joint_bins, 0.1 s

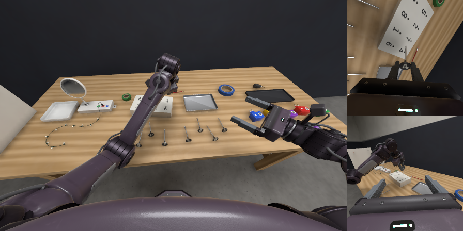R joints -29 33 51 137 -59 24 -125, 407 -246 265, 67 74 -7, 74 -67 5, 110. L joints 44 -4 -31 88 7 -106 -44, 627 30 176, 46 8 -89, 81 37 45, 31. Torso joints 664. Camera 130 -2 569, 63 0 -78, 0 -100 0

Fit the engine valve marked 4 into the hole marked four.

128 128 128 128 128 128 128 255 131 123 136 119 135 130 135 0 128
